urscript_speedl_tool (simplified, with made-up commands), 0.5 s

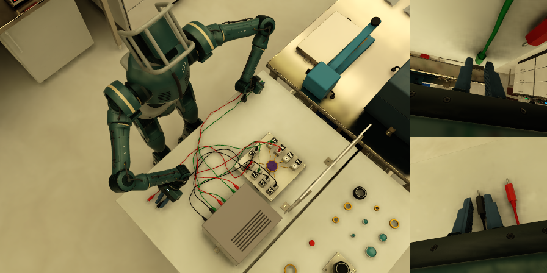R -222 1759 355, -53 67 -52, -70 0 71, 20. L 284 1760 1005, 54 67 51, -70 1 72, 20. Base. Camera 1783, -1 93 37, 100 1 0

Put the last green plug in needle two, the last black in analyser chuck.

right: speedl(in_tool([-0.008, 0.000, 0.011, 0.00, 0.00, 0.00]), a=5)
right: rq_move(208)
left: speedl(in_tool([0.009, 0.000, 0.010, 0.00, 0.00, 0.00]), a=5)
left: rq_move(208)
set_base([0.000, 0.000, 0.000])
